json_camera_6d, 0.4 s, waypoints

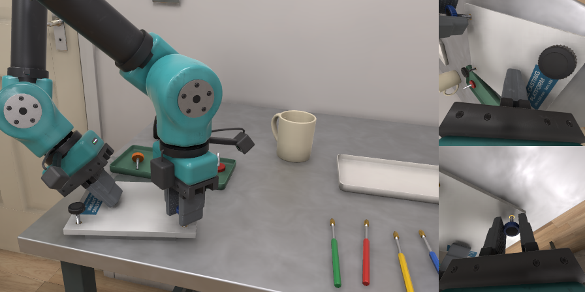R -53 97 620, -4 91 42, 64 34 -69, 24. L -179 81 680, 62 72 31, -78 57 26, 0. Camera 396, 3 -91 -41
{"right": {"position": [-0.053, 0.097, 0.620], "rotation": [0.770, -0.239, 0.591, 0.637, 0.343, -0.691], "gripper": 0.024}, "left": {"position": [-0.179, 0.081, 0.680], "rotation": [-0.009, 0.408, -0.913, -0.783, 0.565, 0.260], "gripper": 0.000}}

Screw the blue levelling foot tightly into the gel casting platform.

{"right": {"position": [-0.053, 0.096, 0.620], "rotation": [0.508, -0.341, 0.791, 0.861, 0.241, -0.449], "gripper": 0.039}, "left": {"position": [-0.179, 0.088, 0.684], "rotation": [-0.009, 0.403, -0.915, -0.790, 0.559, 0.254], "gripper": 0.000}}
